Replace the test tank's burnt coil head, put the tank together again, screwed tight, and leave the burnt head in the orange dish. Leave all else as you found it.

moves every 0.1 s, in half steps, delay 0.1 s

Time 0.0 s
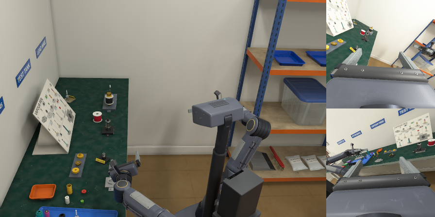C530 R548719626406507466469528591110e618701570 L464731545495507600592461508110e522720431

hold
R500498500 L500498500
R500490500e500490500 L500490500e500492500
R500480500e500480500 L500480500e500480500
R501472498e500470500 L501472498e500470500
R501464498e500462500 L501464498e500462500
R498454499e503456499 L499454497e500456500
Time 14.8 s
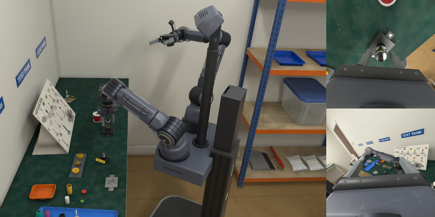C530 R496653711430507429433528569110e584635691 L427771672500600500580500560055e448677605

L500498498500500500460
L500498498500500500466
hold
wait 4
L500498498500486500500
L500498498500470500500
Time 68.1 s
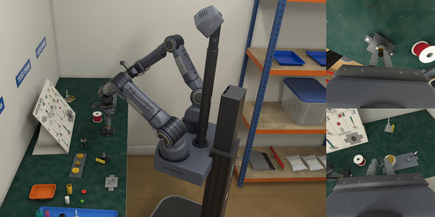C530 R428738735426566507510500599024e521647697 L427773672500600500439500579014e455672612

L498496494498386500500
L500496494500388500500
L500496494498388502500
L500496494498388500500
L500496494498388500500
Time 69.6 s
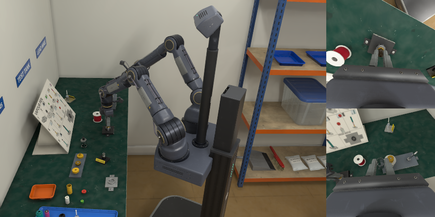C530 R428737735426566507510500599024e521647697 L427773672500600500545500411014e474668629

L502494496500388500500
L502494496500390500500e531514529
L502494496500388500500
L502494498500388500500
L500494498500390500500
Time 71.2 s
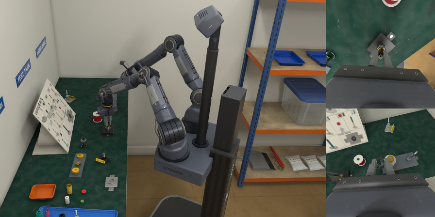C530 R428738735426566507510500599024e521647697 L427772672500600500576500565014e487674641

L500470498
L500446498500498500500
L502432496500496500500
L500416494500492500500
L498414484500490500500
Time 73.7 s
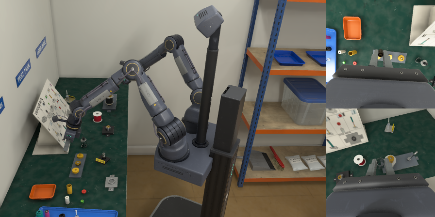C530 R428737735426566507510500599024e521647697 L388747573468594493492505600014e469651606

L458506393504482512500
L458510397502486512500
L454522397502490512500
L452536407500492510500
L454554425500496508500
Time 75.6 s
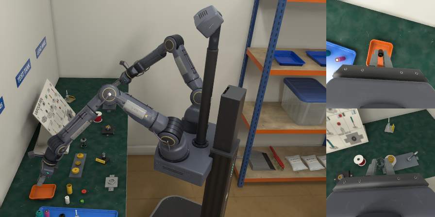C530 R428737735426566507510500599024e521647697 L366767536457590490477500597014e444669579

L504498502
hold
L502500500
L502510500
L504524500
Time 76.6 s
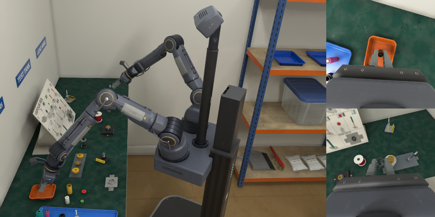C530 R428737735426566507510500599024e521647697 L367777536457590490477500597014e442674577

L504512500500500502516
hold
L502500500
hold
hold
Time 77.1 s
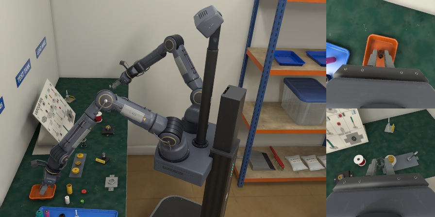C530 R428737735426566507510500599024e521647697 L367780536456589490477500597027e441675575

hold
hold
hold
L506482502500500500504
L510462502
L514434504
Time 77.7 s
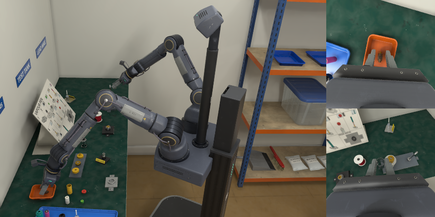C530 R428737735426566507510500599024e521647697 L368778536457589490477500597030e441674576

L520414508
L530404519500500496500
L543404531500502494500e547442547
L555414549502504490500
L567432562502504488500
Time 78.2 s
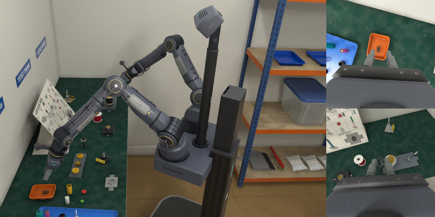C530 R428737735426566507510500599024e521647697 L375756541459591490478500598034e451660582

L574458574500506484500
L578476582500508484500
L580490586502508482500
L580498586502510482500
L582500588500512480500
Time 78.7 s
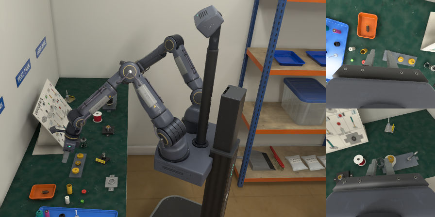C530 R428737735426566507510500599024e521647697 L393748560471595494484502599034e466649595

L582502590500512480500
L580500588502512482500
L578500586502512482500
L580502586504510482500e553500551
L580508586504510482500e551510559
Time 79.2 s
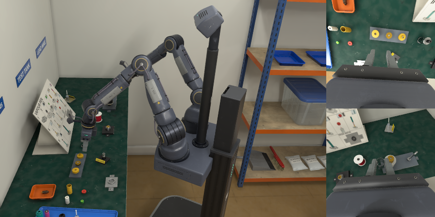C530 R428737735426566507510500599024e521647697 L413749583486599496495503600034e480645607

L576518582504508484500
L568532577504506484500
L553554557504504488500
L539568541502504492500
L522566520502502496500
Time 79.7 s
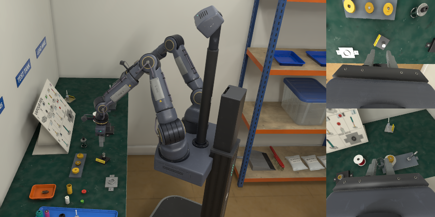C530 R428737735426566507510500599024e521647697 L430758602498600499501501600034e489648619

L510552508
L504534500
L502518500
L500508498500500500500
L500502498
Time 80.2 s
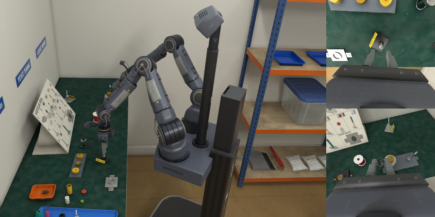C530 R428737735426566507510500599024e521647697 L432768604499600500502500600034e484652622

hold
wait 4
L500498496
hold
L500500498
hold
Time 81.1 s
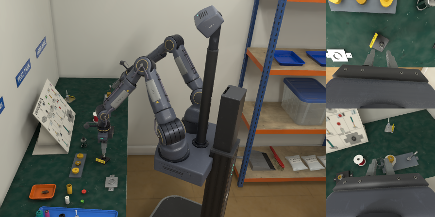C530 R428737735426566507510500599024e521647697 L432768604499600500502500600034e483653622

hold
L496514500
L490530504
L492542502
L496544502
L500536500
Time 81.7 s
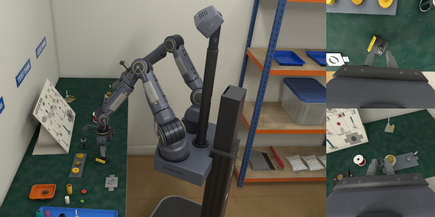C530 R428738735426566507510500599024e521647697 L430775604500600500502500600034e479656623

L500520498
L502508498
hold
hold
L502498498500500500466
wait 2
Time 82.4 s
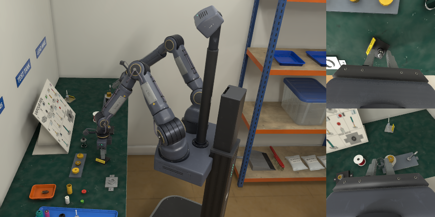C530 R428737735426566507510500599024e521647697 L430779604499600500502500600034e476659623

hold
L500500500
hold
hold
hold
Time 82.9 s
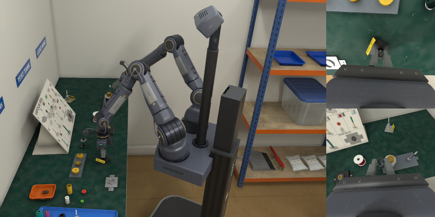C530 R428737735426566507510500599024e521647697 L430779604500600500502500600014e476659623

L502488498
L502472498
L502452498500502500500
L502440500500504500500
L500434508500508500500
L500436520500512500500
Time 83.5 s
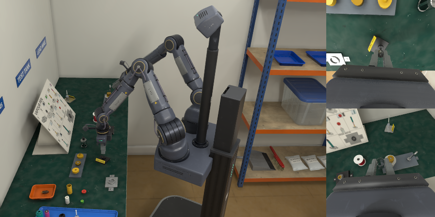C530 R428737735426566507510500599024e521647697 L430771605499600500503500600014e481654622

L499446546500518498500
L498458574500522498500
L496472596500526500500
L496482606500530500500
L496490606500534500500
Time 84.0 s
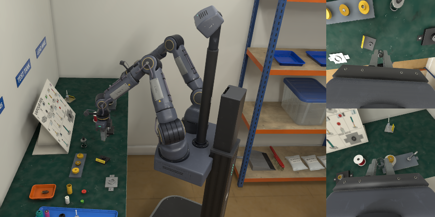C530 R428737735426566507510500599024e521647697 L429758619500600500520500598014e491651625

L496494610502536500500
L496498608502536500500
L496498606502534500500
L496496606502530500500
L496496604502524500500
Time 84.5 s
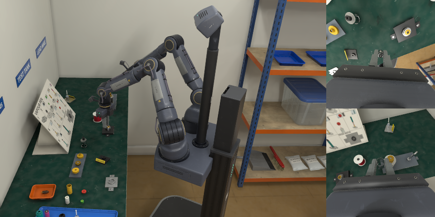C530 R428737735426566507510500599024e521647697 L428757647500600499549500587014e494658632

L498500598502520500500
L498506586500518502500
L499512560500514502500
L499520532502508500500
L498528512
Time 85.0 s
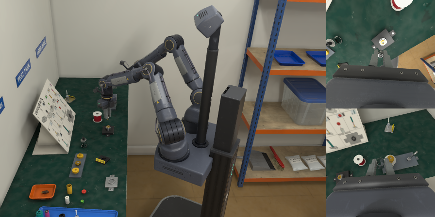C530 R428738735426566507510500599024e521647697 L427758670500600499564501577014e492667639

L500532502
L500526498e498520512
L502518496e500516510
hold
L502502498
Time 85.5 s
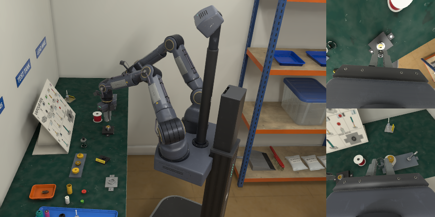C530 R428737735426566507510500599024e521647697 L427765672500600500564500576014e491672641

hold
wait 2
L500512498
L500526498
L500530498
L500522498
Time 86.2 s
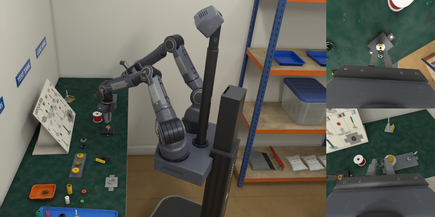C530 R428737735426566507510500599024e521647697 L427768672500600500565500576014e490673641

L500516498
L502512498
L502510498
L502508498
hold
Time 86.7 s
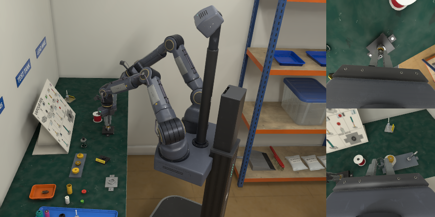C530 R428737735426566507510500599024e521647697 L427772672500600500565500576014e489676642

L502502498
hold
hold
L502502498500530500500
L502502498500562500500
L502502498500590500500
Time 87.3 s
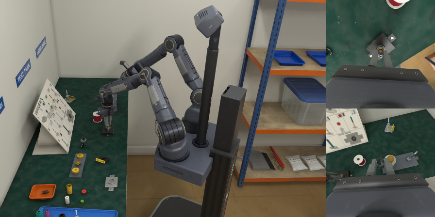C530 R428737735426566507510500599024e521647697 L427773672500600500574500567014e489676642

L500502496500602500500
L500502496500612500500
L500502496500612500500
L500502496500612500500
L500502498500612500500
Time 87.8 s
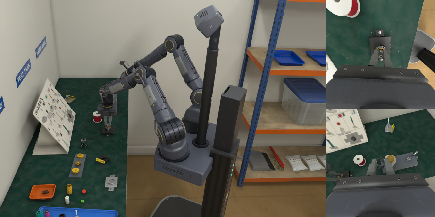C530 R428737735426566507510500599024e521647697 L427773672500600500598500483014e483671637

L500502498500612500500
L500502498500614500500
L500502498500614500500e476498483
L500502498500614500500
L500502498500612500500
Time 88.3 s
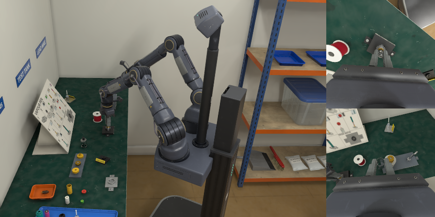C530 R428738735426566507510500599024e521647697 L427773672500600500540500408014e477669632

L500502498500612500500
L500502498500614500500
L500502498500614500500
L500502498500612500500
L500502498500614500500
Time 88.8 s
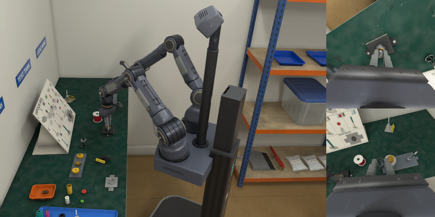C530 R428737735426566507510500599024e521647697 L427773672500600500447500415014e470668626

L500502498500612500500
L500502498500610500500
L500502498500614500500
L500502498500616500500
L500502500500614500500
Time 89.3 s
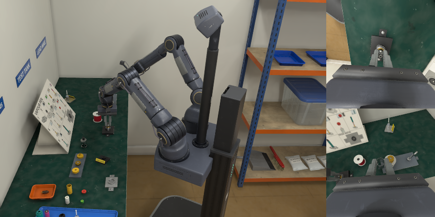C530 R428737735426566507510500599024e521647697 L427773672500600500400500498014e463668620

L500502500500612500500
L500502500500612500500
L500502500500612500500
L502502498500614500500
L502502498502612500500
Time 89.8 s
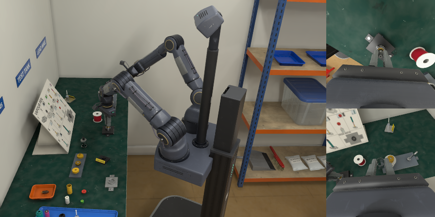C530 R428737735426566507510500599024e521647697 L427773672500600500442500582014e457671614

L502502498500614500500
L502502498500614500500
L502502498500614500500
L502502498500610500500
L502502498500594500500
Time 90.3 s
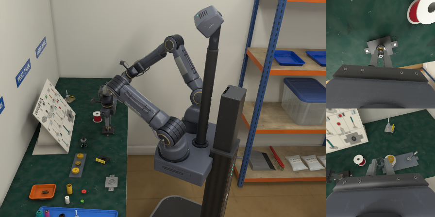C530 R428737735426566507510500599024e521647697 L427773672500600500536500593014e452674609

L502502498500576500511
L502502498500544500500
hold
hold
hold
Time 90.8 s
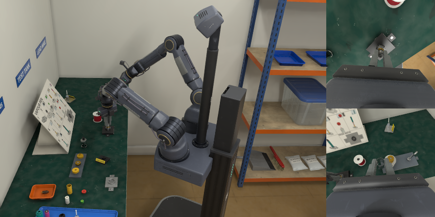C530 R428737735426566507510500599024e521647697 L427773672500600500572500569019e449677607

hold
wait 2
L500498498500472500500
L500498498500440500500
L502498498500412500500
L502498498500396500500e520484522
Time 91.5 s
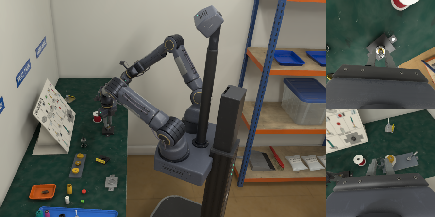C530 R428737735426566507510500599024e521647697 L427773672500600500558500582025e450676608

L502498500502388500500
L502498500500390500500
L502498498500388500500
L500498498500390500500
L500498498500390500500
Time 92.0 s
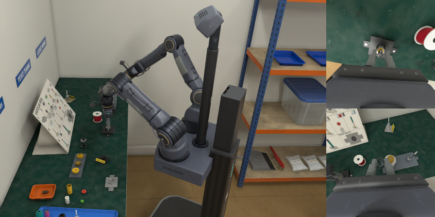C530 R428737735426566507510500599024e521647697 L427774672500600500467500594025e455672613

L500498498500388500500
L502498498500388500500
L502498498500388500500
L502500498500390500500
L502500498500388500500
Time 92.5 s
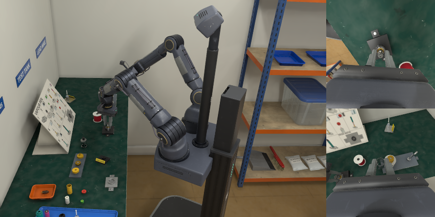C530 R428737735426566507510500599024e521647697 L427773672500600500403500525025e461669618

L502498498500388500500
L500498498500388500500
L500498498500390500500
L502498498500390500500
L502498498500390500500
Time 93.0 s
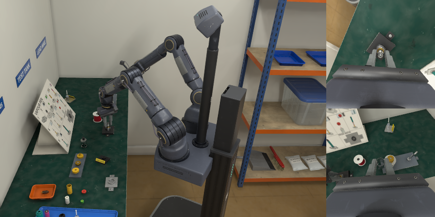C530 R428737735426566507510500599024e521647697 L427773672500600500425500433025e467668623

L502500498500390500500
L502500498500388500500
L502498498500388500500e531508529
L500498498500388500500
L500498498500388500500
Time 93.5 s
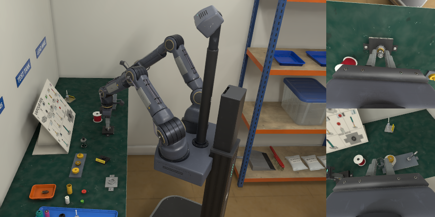C530 R428737735426566507510500599024e521647697 L427773672500600500514500401025e474668629

L500498498500390500500
L502500498500390500500
L502500498500390502500
L502498498500388500500
L502498496500388500500
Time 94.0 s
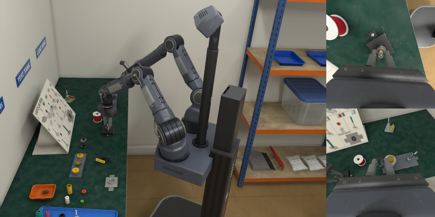C530 R428737735426566507510500599024e521647697 L427773672500600500590500456025e481671636

L500498498500388500500
L502500498500388500500
L502498498500394502500
L500500496500406502500
L500500498500426500500
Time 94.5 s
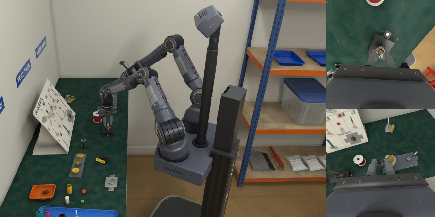C530 R428737735426566507510500599024e521647697 L427773672500600500587500550025e486674640

L500498498500458500500
L502498498
hold
L500498498502502500475
L500498498e500506504
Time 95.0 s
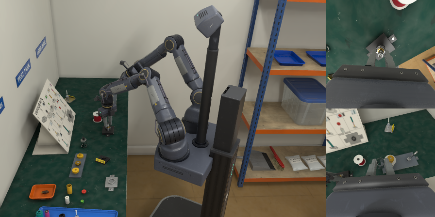C530 R428737735426566507510500599024e521647697 L427773672500600499564501576025e488676642

L500498498500500500500e502508504
L502500498
hold
hold
L500498498500506500500
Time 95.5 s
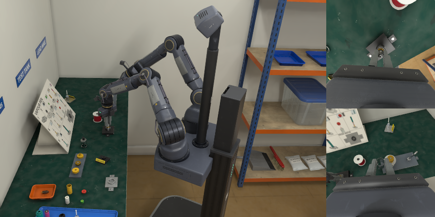C530 R428737735426566507510500599024e521647697 L427773672500600500565500576014e489676642

L500498498500530500500
L500498498500558500500
L500500498500586500500
L500500498500602500500
L500500498500610500500
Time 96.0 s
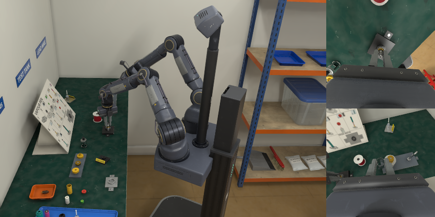C530 R428737735426566507510500599024e521647697 L427773672500600500592500540014e487675641

L500500498500612500500
L500500498500610500500
L500500498500610500500
L500500498500610500500
L500500498500610500500e476494483
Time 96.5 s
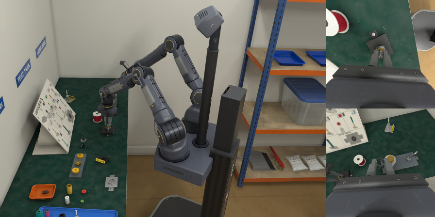C530 R428737735426566507510500599024e521647697 L427773672500600500584500446014e480671635

L500500498500612500500
L500500498500614500500
L500498498500612500500
L500498498500612500500
L500498498500612500500
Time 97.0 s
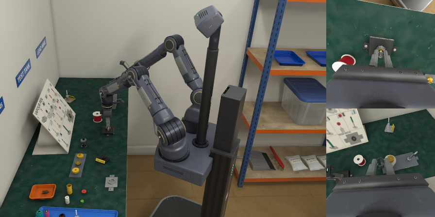C530 R428738735426566507510500599024e521647697 L427773672500600500502500400014e474668630

L500500498500610500500
L500498498500610500500
L500498498500614500500
L500498498500612500500
L500498498500610500500
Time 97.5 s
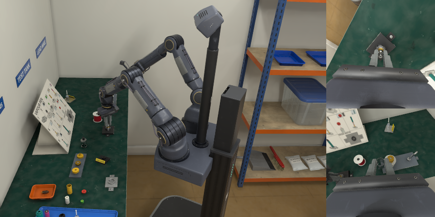C530 R428737735426566507510500599024e521647697 L427774672500600500418500443014e467668623

L500498498500612500500
L500498498500610500500
L500498498500612500500
L500498498500610500500e482510486
L500498498500610500500
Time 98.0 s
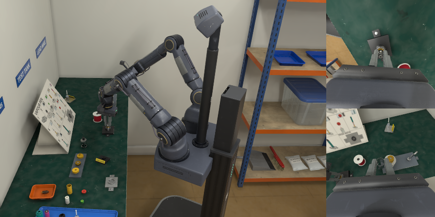C530 R428737735426566507510500599024e521647697 L427774672500600500407500537014e460669617

L500498498500612500500
L502498498500610500500
L502498498500610500500
L502498498500610500500
L502498498500614500500
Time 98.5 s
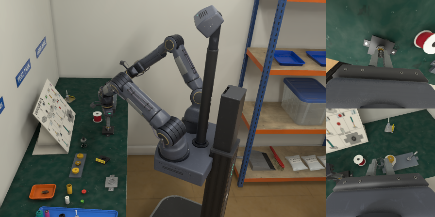C530 R428737735426566507510500599024e521647697 L427774672500600500478500598014e455672613

L502498498500612500500
L502498498500606500500
L502498498500594500500
L502498498500574500500
L502498498500542500500
